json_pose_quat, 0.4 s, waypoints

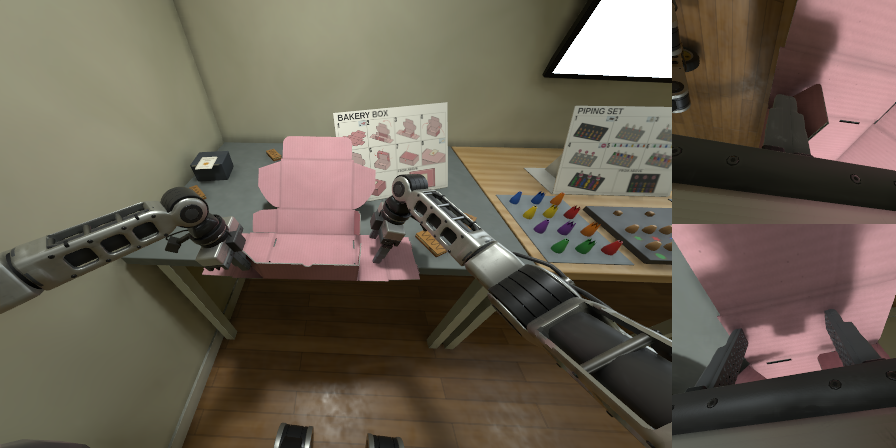R 542 -67 807, -2 24 -97, -100 -8 0, 80. L 426 265 836, 10 -21 -97, 99 7 9, 0. Base. Camera 119 8 1299, 71 7 -70, 9 -100 0
{"right": {"position": [0.542, -0.067, 0.807], "rotation": [0.083, -0.730, 0.673, 0.090], "gripper": 0.080}, "left": {"position": [0.426, 0.265, 0.836], "rotation": [0.109, 0.679, 0.725, -0.040], "gripper": 0.000}, "base": [0.000, 0.000, 0.000]}

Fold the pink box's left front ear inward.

{"right": {"position": [0.541, -0.067, 0.794], "rotation": [0.084, -0.730, 0.673, 0.091]}, "left": {"position": [0.451, 0.209, 0.841], "rotation": [0.087, 0.675, 0.730, -0.059]}}
